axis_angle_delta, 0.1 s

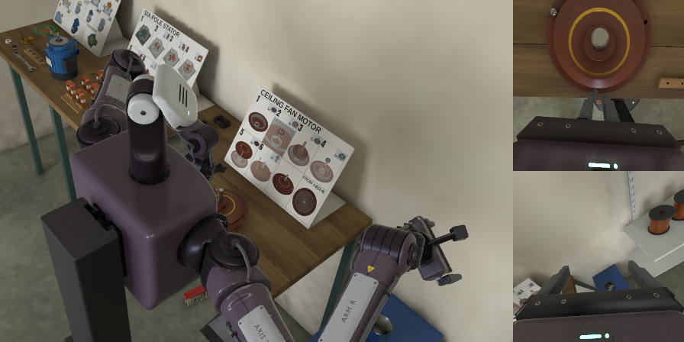R 464 -461 426, 81 -9 -57, -34 -88 -33, 110. L 337 195 71, 0 0 -100, -8 -100 0, 16. Base. Camera -364 -667 1266, 55 50 -67, 73 -68 9

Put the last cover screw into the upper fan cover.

right position: -0.1 0.1 0.0
left position: 0.3 -3.9 1.3; rotation: 0.00 0.01 -1.00 5.0; gripper: 2.4
base: 0.0 0.0 0.0
